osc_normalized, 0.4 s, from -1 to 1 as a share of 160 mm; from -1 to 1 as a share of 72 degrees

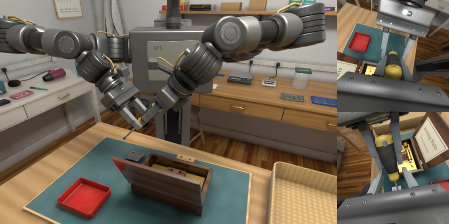R 472 -93 180, 26 66 -71, 93 -36 0, 50. L 482 -68 207, -24 -62 -75, -94 35 1, 33. Camera 1002 -7 488, -88 -2 -47, -1 100 -1

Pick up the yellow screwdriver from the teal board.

[0.000, 0.000, 0.000, 0.000, 0.000, 0.000, -0.08, 0.153, 0.052, 0.039, 0.020, -0.102, -0.231, 0.99]
